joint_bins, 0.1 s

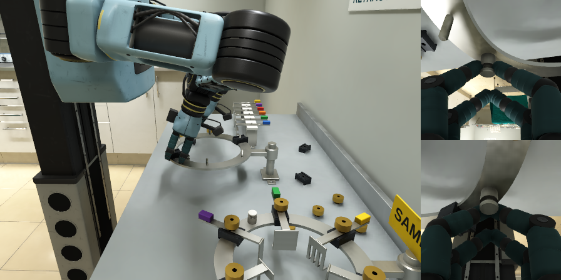R joints 85 21 -112 128 -88 68 14, 177 -26 109, -36 1 -93, 0 -100 -1, 0, tips 18 -4 126, 19 2 126, -19 5 128, -19 -4 128. L joints 85 46 -114 130 -79 85 -24, 197 165 120, -53 16 -83, -26 -96 -1, 8, tips 19 8 129, 19 -16 131, -19 -5 128, -19 4 128. Torso joints 770. Base. Camera 289 -722 452, -2 92 -39, 100 2 0

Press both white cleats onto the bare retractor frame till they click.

128 128 128 128 128 128 128 0 128 128 128 128 128 128 128 128 128 128 128 128 128 128 128 128 128 128 128 0 128 128 128 128 128 128 128 128 128 128 128 128 128 128 128 128
